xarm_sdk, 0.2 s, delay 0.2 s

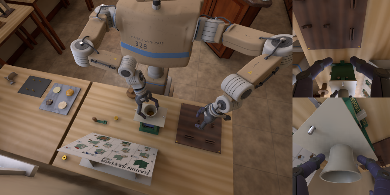R 397 61 141, 30 38 -88, -78 62 0, 66, tips 0 -42 146, 0 41 147. L 395 310 176, 0 -23 -97, 100 1 -1, 35, tips 0 26 146, 0 -26 147. Base. Camera 706 153 913, -45 -16 -88, -26 97 -4
right.set_servo_cartesian([396.9, 61.2, 141.3, 179.7, 28.8, -128.7])
right.set_gripper_position(447)
right.move_thumb(0.0, -41.7, 145.9)
right.move_index(0.0, 41.2, 146.7)
left.set_servo_cartesian([394.6, 309.7, 176.1, -179.6, 13.3, 90.7])
left.set_gripper_position(239)
left.move_thumb(0.0, 26.4, 145.7)
left.move_index(0.0, -25.7, 146.6)
base.move(0.0, 0.0, 0.0)

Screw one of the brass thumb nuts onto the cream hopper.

right.set_servo_cartesian([392.7, 55.4, 159.4, 179.7, 29.0, -128.6])
right.set_gripper_position(525)
right.move_thumb(0.0, -47.7, 145.9)
right.move_index(0.0, 47.2, 146.7)
left.set_servo_cartesian([394.6, 309.6, 176.2, -179.6, 13.2, 90.7])
left.set_gripper_position(243)
left.move_thumb(0.0, 26.6, 145.8)
left.move_index(0.0, -26.1, 146.6)
